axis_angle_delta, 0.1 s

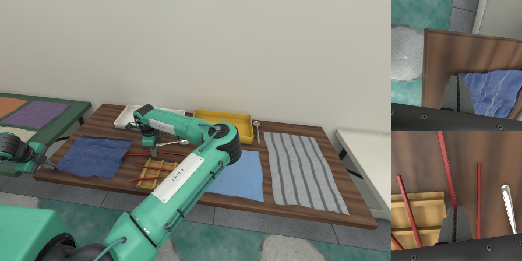R 608 -210 34, 0 -8 -100, 100 6 0, 4. L 487 203 29, 41 -12 -91, 91 -5 42, 2. Base. Camera -41 -431 698, 78 4 -62, 8 -100 4

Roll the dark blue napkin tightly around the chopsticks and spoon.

right position: 0.5 -3.3 0.4; rotation: -0.25 -0.20 0.95 1.4
left position: 0.0 0.0 0.0; gripper: 0.0
base: 0.0 0.0 0.0
